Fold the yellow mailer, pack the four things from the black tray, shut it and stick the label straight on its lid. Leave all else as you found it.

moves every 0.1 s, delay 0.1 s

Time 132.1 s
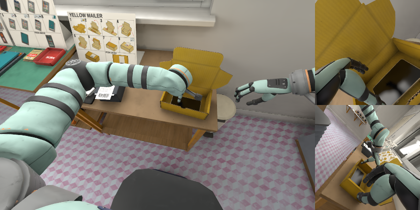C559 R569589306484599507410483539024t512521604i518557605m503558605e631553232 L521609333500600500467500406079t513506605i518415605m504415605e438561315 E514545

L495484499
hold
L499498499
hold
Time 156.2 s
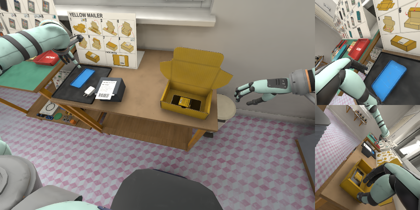C559 R569589306485599507410483539024t512521604i518557605m503558605e631552232 L383598375501600499588499453081t513511603i518413605m503410605e387540292 E514545

L486507504501495501500
L498500500
hold
hold
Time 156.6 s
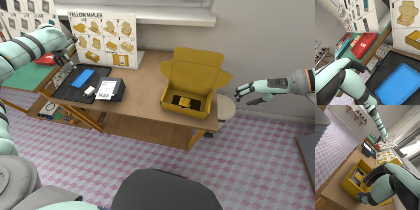C559 R569589306485599507410483539024t512521604i518557605m503558605e631552232 L374603378500600500593500463081t513511603i518413605m503410605e390544295 E514545

hold
L500522500e507509507
L500544500
L500548500
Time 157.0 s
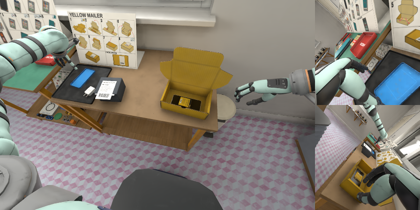C559 R569589306485599507410483539024t512521604i518557605m503558605e631553232 L374607378500600500593500463081t513511603i518413605m503410605e391545296 E514545

L501544499
L501532498
L500518498
L500507498
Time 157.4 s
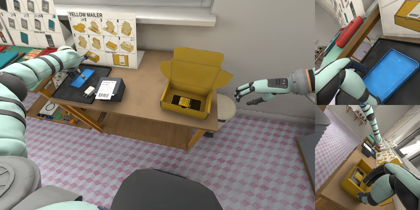C559 R569589306485599507410483539024t512521604i518557605m503558605e631552231 L375626378500600500593500463081t513511603i518413605m503410605e396555298 E514545

hold
hold
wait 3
L500497498
hold
